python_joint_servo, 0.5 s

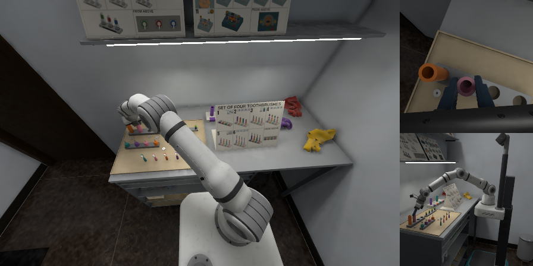R joints -44 59 64 -16 34 -150, 645 525 103, 39 18 -90, 42 -91 1, 26. Torso joints 583. Base. Camera 0 145 759, 63 -4 -77, -7 -100 0
arm.servo_j([-0.774, 1.037, 1.108, -0.271, 0.589, -2.610])
arm.gripper.move(0.026)
torso.move(0.583)
base.move(0.000, 0.000, 0.000)

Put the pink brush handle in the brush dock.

arm.servo_j([-0.759, 0.951, 1.142, -0.255, 0.642, -2.624])
arm.gripper.move(0.000)
